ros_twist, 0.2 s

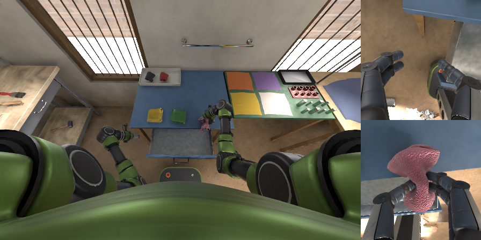R 514 -208 843, 0 -2 -100, -4 -100 2, 16, tips 0 -16 144, 12 17 146, -12 17 146. L 383 363 853, 25 10 -96, 6 -99 -9, 65, tips 0 42 145, 12 -40 146, -12 -40 146. Base. Head 0 63. Camera 96 0 1705, 45 0 -89, 0 -100 0

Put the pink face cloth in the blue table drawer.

right_twist: {linear: {x: -0.119, y: 0.048, z: 0.000}, angular: {x: -0.01, y: -0.01, z: 0.03}}
right_gripper: {position: 0.001}
right_thumb: {thumb_x: 0.000, thumb_y: 0.000, thumb_z: 0.000}
right_index: {index_x: 0.000, index_y: 0.000, index_z: 0.000}
right_middle: {middle_x: 0.000, middle_y: 0.000, middle_z: 0.000}
left_twist: {linear: {x: 0.000, y: 0.000, z: 0.000}, angular: {x: 0.00, y: 0.00, z: 0.00}}
left_gripper: {position: 0.065}
left_thumb: {thumb_x: 0.000, thumb_y: 0.000, thumb_z: 0.000}
left_index: {index_x: 0.000, index_y: 0.000, index_z: 0.000}
left_middle: {middle_x: 0.000, middle_y: 0.000, middle_z: 0.000}
cmd_vel: {linear: {x: 0.000, y: 0.000}, angular: {z: 0.00}}
head: {pan: 0.00, tilt: 0.00}
